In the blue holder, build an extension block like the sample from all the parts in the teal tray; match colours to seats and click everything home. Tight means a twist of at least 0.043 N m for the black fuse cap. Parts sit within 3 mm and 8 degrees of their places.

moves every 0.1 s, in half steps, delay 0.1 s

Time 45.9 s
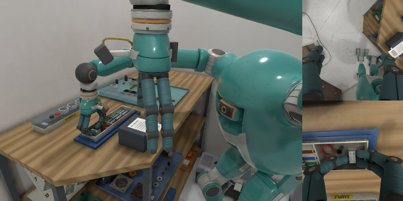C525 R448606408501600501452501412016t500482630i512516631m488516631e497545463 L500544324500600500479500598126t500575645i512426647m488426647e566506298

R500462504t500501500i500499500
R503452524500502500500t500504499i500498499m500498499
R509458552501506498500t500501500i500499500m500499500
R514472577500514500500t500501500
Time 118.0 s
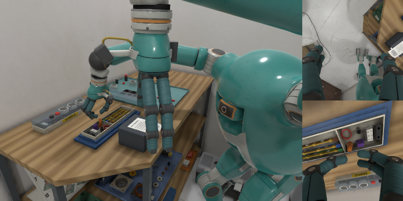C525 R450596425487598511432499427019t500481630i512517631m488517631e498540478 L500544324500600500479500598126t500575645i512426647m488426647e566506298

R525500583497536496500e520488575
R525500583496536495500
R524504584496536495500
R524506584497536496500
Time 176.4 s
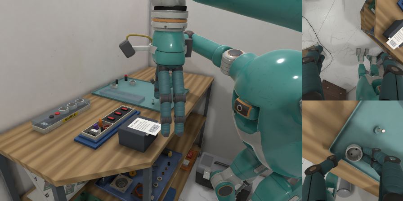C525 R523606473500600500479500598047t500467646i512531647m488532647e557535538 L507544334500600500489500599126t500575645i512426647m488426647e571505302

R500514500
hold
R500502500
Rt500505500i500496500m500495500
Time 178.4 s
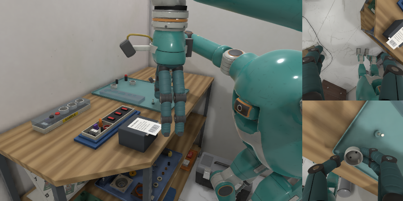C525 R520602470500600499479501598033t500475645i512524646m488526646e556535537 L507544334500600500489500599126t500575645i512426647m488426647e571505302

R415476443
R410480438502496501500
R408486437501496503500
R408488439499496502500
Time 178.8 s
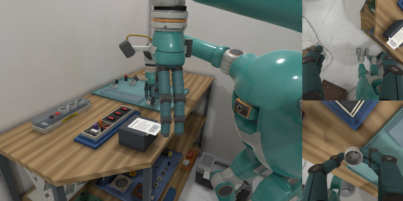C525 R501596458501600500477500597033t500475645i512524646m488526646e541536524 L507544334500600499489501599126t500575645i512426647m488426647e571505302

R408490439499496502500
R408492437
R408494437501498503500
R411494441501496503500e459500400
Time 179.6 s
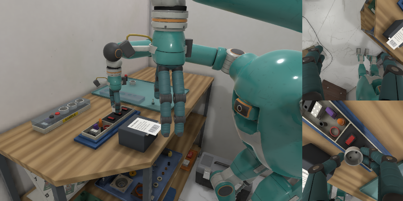C525 R465593433501600499472501596033t500475645i512524646m488526646e521540485 L507544334500600499489501599126t500575645i512426647m488426647e571505302

R479524489
R492518498
hold
hold
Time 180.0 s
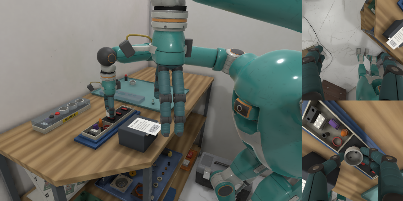C525 R461597431500600499472501596033t500475645i512524646m488526646e519543477 L507544334500600500489500599126t500575645i512426647m488426647e571505302

hold
R499504497502494501500
R497508496502490501500
R497510496
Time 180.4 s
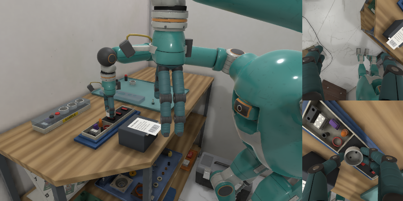C525 R461597431500600500469500595033t500475645i512524646m488526646e519543477 L507544334500600500489500599126t500575645i512426647m488426647e571505302

R497510501
R499508502
R502506501
R500506500
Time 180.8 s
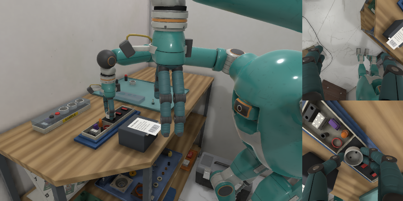C525 R460599431500600500468500595033t500475645i512524646m488526646e519544476 L507544334500600500489500599126t500575645i512426647m488426647e571505302

R500506500
R500504500
hold
hold
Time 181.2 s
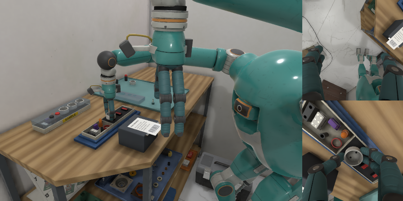C525 R460600431500600500468500595035t500474645i512525646m488526647e519544476 L507544334500600500489500599126t500575645i512426647m488426647e571505302

Rt500506499i500495499m500494499
Rt500501500i500499500m500499500
Rt500499500i500502500m500502500
Rt500498500i500503500m500503500
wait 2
R500496500m500499500
R500488500t500499500m500499500
R500482500i500501500
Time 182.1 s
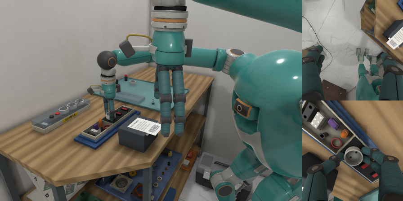C525 R460600431500600500468500595039t500472645i512528646m488528647e519544476 L507544334500600500489500599126t500575645i512426647m488426647e571505302

R500480500t500498500
R500480500m500501500
R500480500t500499500
R495484509t500492500i500508500m500508500
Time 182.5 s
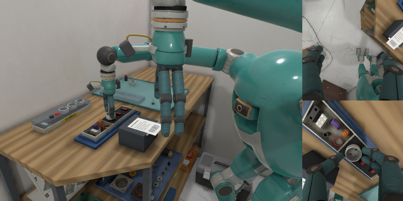C525 R460595431500600500468500595041t500470645i512528646m488528647e519542476 L507544334500600500489500599126t500575645i512426647m488426647e571505302

R491492527498504499500t500488500i500512500m500512500
R488500541500506500500
R485502546500506500500t500494500
R489510535e503498517
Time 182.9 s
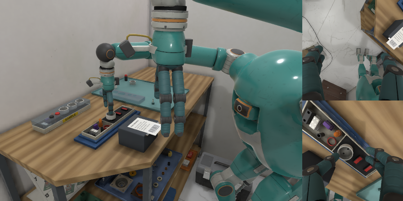C525 R458594438500600500471500596063t500459645i512539646m488539647e520542480 L507544334500600500489500599126t500575645i512426647m488426647e571505302

R496526516m500501500
R499532502
R500530500
R500522500
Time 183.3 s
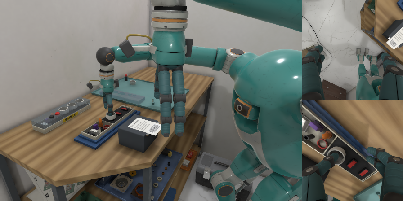C525 R457599440500600500472500596064t500459645i512540646m488540647e520543481 L507544334500600500489500599126t500575645i512426647m488426647e571505302

R500526500
R500532500
R501538503
R501542503t500498501
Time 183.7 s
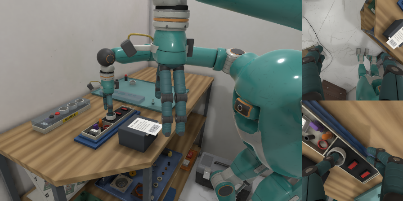C525 R457600440499600497472503596062t500460644i512540646m488540647e520544482 L508544334500600500489500599126t500575645i512426647m488426647e571505302

Rt500498502
Rt500497502
Rt500497503
Rt500496503
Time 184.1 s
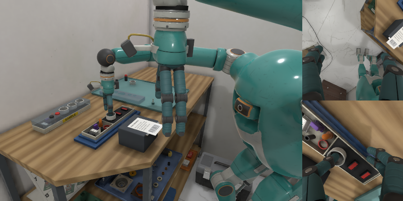C525 R457600440500600495472505596062t500461644i512540646m488540647e520545483 L508544334500600500489500599126t500575645i512426647m488426647e571505302

R500534504
R498526504
R499518502512500499500t500496502
R500508500
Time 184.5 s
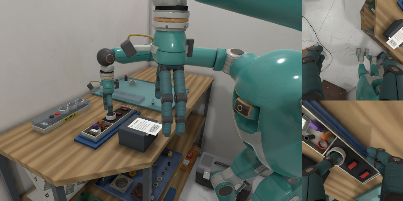C525 R457600440500600496472504596064t500459646i512540646m488540647e520545482 L508544334500600500489500599126t500575645i512426647m488426647e571505302

R500498500
R501486498
R505470503t500508500i500492500m500492500
R513456509t500509499i500488500m500488500
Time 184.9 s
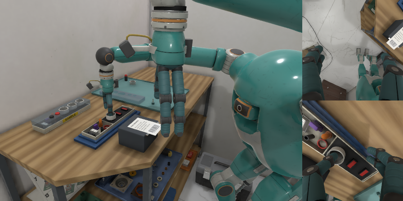C525 R457598440501600499472501596066t500457647i512540646m488540647e520544481 L507544334500600500489500599126t500575645i512426647m488426647e571505302

R527462525502498501500t500510499i500488500m500488500
R545480539502496501500t500513499i500488500m500488500e522478576
R559492551502494501500t500513499i500488500m500488500
R564498555502492501500t500513500i500488500m500488500
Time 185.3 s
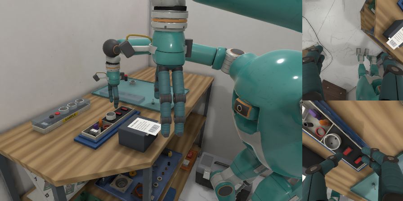C525 R465591447499600500470499595039t500470646i512526647m488526647e522539491 L507544334500600500489500599126t500575645i512426647m488426647e571505302

R564500555503492504500t500506500i500495500m500495500
R565502553503492504500t500505500i500495500m500495500
R567504554502492501500t500502499i500499499m500498499
R566504556502490501500t500506498i500495499m500495499
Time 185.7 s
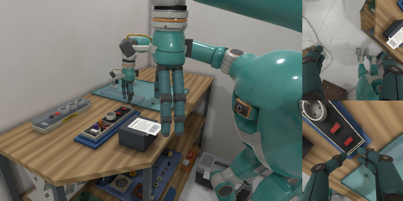C525 R481592460496600502463496593020t500480646i512517647m488517647e533537514 L507544334500600500489500599126t500575645i512426647m488426647e571506302

R564504555502490501500t500502500i500499500m500498500e552486565
R562504554502492501500t500506498i500496499m500496499
R563504552502492501500t500500501i500501501m500501501
R563504552502492501500
